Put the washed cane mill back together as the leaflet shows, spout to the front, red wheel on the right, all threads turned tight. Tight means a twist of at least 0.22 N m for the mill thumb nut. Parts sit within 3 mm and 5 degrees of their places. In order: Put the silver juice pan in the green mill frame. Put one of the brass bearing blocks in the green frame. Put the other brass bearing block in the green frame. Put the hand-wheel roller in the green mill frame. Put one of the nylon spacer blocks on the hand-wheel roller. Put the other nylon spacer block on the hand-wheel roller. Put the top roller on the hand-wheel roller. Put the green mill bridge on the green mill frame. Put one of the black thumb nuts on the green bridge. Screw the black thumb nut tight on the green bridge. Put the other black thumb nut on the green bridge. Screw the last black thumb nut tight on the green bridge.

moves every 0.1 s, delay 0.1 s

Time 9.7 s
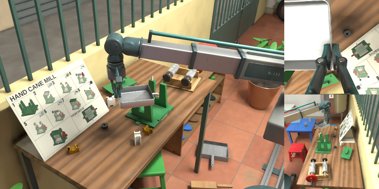C534 R473668509501600500401500485002e498615507

R529469564501526499500
R529468564500526499500
R529470564500525499500
R530472565500525499500
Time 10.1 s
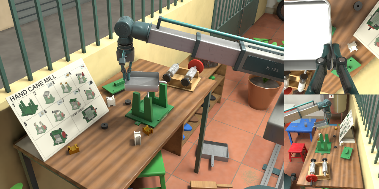C534 R483658529501600500401501513002e506607524

R531479566500526499500
R531489566500526499500
R528508560500526499500
R522532547500524499500
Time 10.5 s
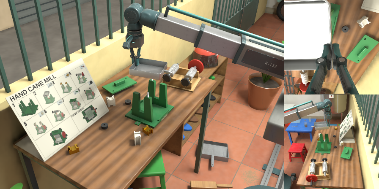C534 R492654549501600499408501540002e515603542

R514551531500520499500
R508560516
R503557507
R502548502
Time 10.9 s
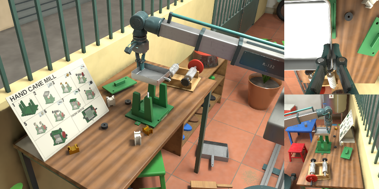C534 R496670556502600499416502555002e518617548

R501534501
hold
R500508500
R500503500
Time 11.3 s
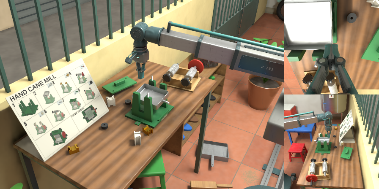C534 R496679557502600499417502555000e518625549

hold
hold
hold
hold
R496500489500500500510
